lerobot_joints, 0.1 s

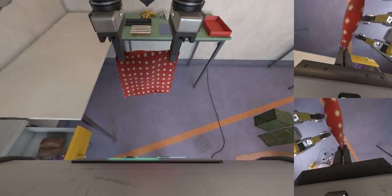R joints 113 31 -96 105 111 -89 -17, 395 -81 1107, 0 3 -100, 100 0 0, 4. L joints 99 30 -79 105 103 -101 -14, 395 81 1107, 0 -3 -100, -100 0 0, 3. Torso joints 447. Base. Head 0 57. Camera 109 0 1306, 54 0 -84, 0 -100 0
{"right_j1.pos": 113.3, "right_j2.pos": 30.9, "right_j3.pos": -95.9, "right_j4.pos": 105.1, "right_j5.pos": 111.3, "right_j6.pos": -89.2, "right_j7.pos": -16.6, "right_grip.pos": 4, "left_j1.pos": 99.0, "left_j2.pos": 30.4, "left_j3.pos": -78.7, "left_j4.pos": 104.8, "left_j5.pos": 102.5, "left_j6.pos": -101.3, "left_j7.pos": -13.5, "left_grip.pos": 3, "t1.pos": 446.6, "forward.pos": 0.0, "left.pos": 0.0, "turn_left.pos": 0.0, "pan.pos": 0.0, "tilt.pos": 57.4}

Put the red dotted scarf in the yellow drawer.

{"right_j1.pos": 113.4, "right_j2.pos": 30.9, "right_j3.pos": -95.9, "right_j4.pos": 105.2, "right_j5.pos": 111.3, "right_j6.pos": -89.2, "right_j7.pos": -16.5, "right_grip.pos": 6, "left_j1.pos": 99.0, "left_j2.pos": 30.5, "left_j3.pos": -78.7, "left_j4.pos": 105.0, "left_j5.pos": 102.6, "left_j6.pos": -101.3, "left_j7.pos": -13.5, "left_grip.pos": 0, "t1.pos": 446.6, "forward.pos": 0.3, "left.pos": 0.0, "turn_left.pos": 0.3, "pan.pos": 0.0, "tilt.pos": 57.4}
